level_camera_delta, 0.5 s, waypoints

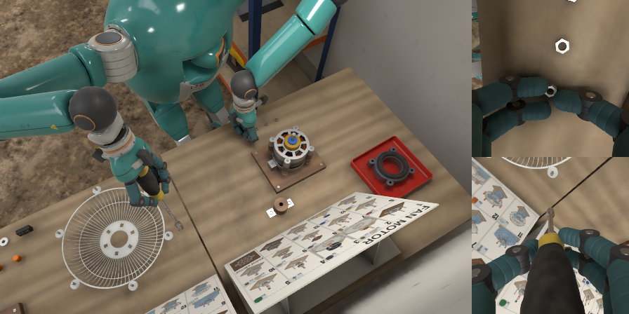R -185 669 270, 24 94 -25, 26 19 95, 15, tips 0 -17 145, 12 15 146, -12 16 146. L -1 926 573, -1 100 0, 57 0 -82, 2, tips 0 11 129, 12 -10 131, -12 -6 129. Base. Camera 930, -2 88 47, 100 3 0

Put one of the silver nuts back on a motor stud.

R500500500500500500485t500519491i500484493m500485494 L500492500500500500498t500497498i500504498m500500500 B500500500
